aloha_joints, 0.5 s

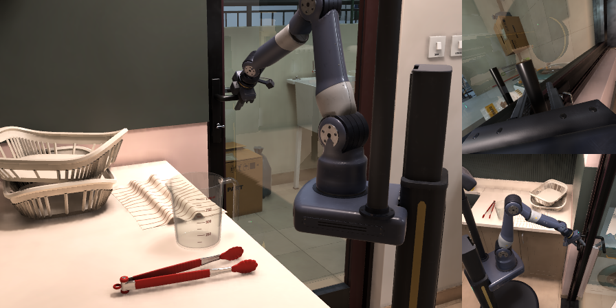R joints 30 21 98 -34 19 -47, 509 -299 167, 50 -51 -70, -49 50 -72, 33. Torso joints 521. Camera -166 1475 520, 35 -89 -28, -93 -36 -1
[0.529, 0.364, 1.712, -0.590, 0.340, -0.817, 0.30, 0.521]

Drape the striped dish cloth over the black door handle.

[0.478, 0.194, 1.770, -0.506, 0.459, -0.916, 0.53, 0.521]
